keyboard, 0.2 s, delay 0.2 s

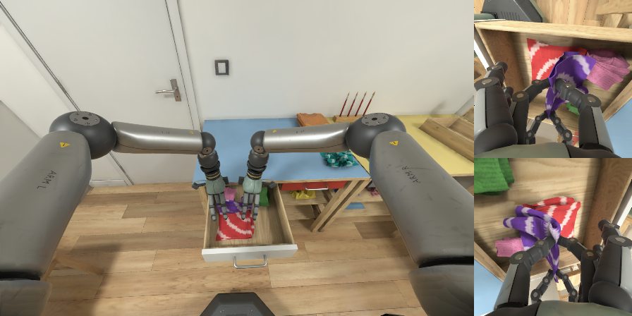R 45 625 373, -15 96 -24, 5 -23 -97, 0, tips 0 -6 145, 23 77 145, 0 12 146, -23 78 145. L -69 624 371, 16 96 -23, -1 23 97, 0, tips 0 11 144, 23 -78 145, 0 -7 147, -23 -77 145. Base. Camera 1414, 0 69 72, 100 0 0

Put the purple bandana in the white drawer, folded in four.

R> f4 s4 k1 L> f2 s3 x1
